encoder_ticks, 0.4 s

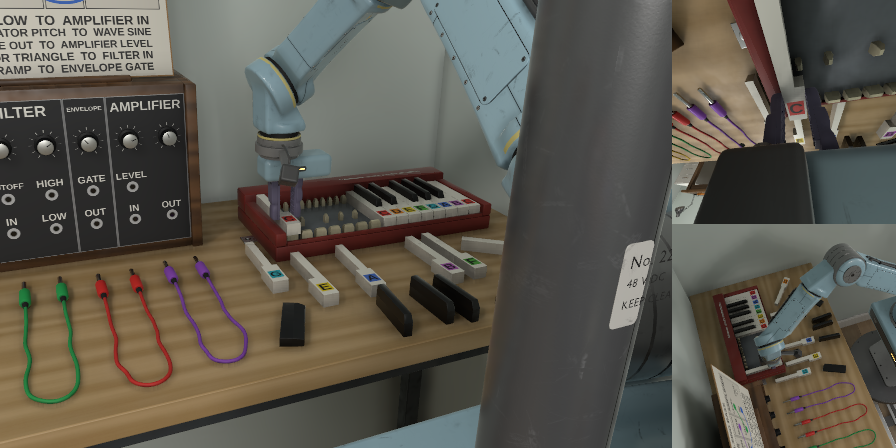R joints 10 49 23 86 -38 57 5, 646 39 65, 0 1 -100, 1 -100 -1, 21. Torso joints 494. Camera -220 361 415, 84 -41 -37, -42 -91 4
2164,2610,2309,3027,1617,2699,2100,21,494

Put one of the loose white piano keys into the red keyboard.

2162,2616,2307,3028,1617,2692,2104,0,494
